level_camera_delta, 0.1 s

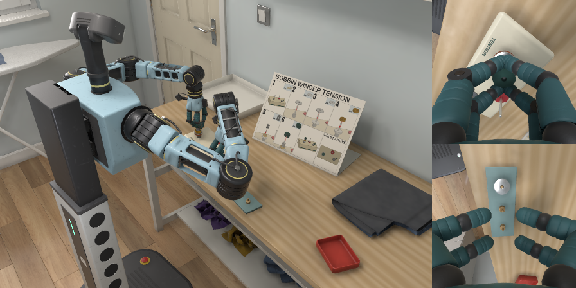R 7 882 1233, 5 100 5, 86 -7 50, 23, tips 19 -20 109, 19 20 109, -19 20 109, -19 -20 109. L -120 914 1511, 0 100 0, 43 0 90, 0, tips 19 4 130, 19 -3 130, -19 -4 130, -19 3 130. Base. Camera 1032, -3 56 83, 100 5 0

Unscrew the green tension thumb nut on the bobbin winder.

R500500500500500500499t500500500i500500500m500500500r500500500 L500499501500426500500t499493497i500511494m500512494r500490494 B500500500
